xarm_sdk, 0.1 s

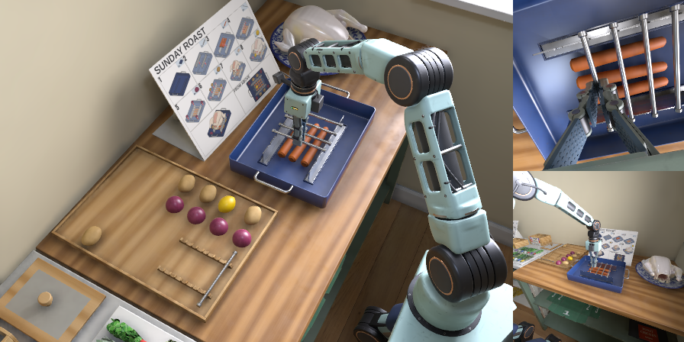R 513 -311 72, 0 0 -100, 2 -100 0, 6. Base. Camera 130 609 1148, 31 -55 -78, -87 -49 0
arm.set_servo_cartesian([512.7, -311.2, 71.6, 179.8, -0.1, 1.3])
arm.set_gripper_position(38)
base.move(0.0, 0.0, 0.0)

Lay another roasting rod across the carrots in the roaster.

arm.set_servo_cartesian([512.8, -311.4, 61.8, 180.0, -0.5, 1.2])
arm.set_gripper_position(3)
base.move(0.0, -0.1, 0.0)
